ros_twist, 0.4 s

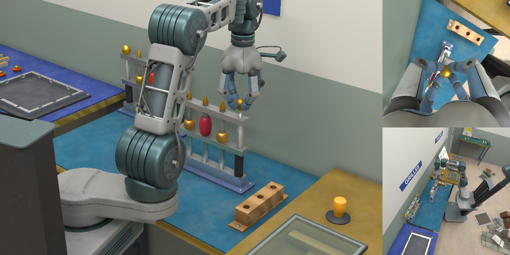R 495 -201 1060, 0 0 -100, -83 56 0, 21, tips 0 -21 156, 20 0 156, 0 20 157, -21 0 156. Base. Camera -829 -721 1709, 80 40 -45, 45 -90 -1

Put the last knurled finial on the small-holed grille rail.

twist: {linear: {x: -0.003, y: -0.001, z: -0.023}, angular: {x: 0.00, y: 0.00, z: 0.00}}
gripper: {position: 0.007}
thumb: {thumb_x: 0.000, thumb_y: 0.000, thumb_z: 0.000}
index: {index_x: 0.000, index_y: 0.000, index_z: 0.000}
middle: {middle_x: 0.000, middle_y: 0.000, middle_z: 0.000}
ring: {ring_x: 0.000, ring_y: 0.000, ring_z: 0.000}
cmd_vel: {linear: {x: 0.000, y: 0.000}, angular: {z: 0.000}}
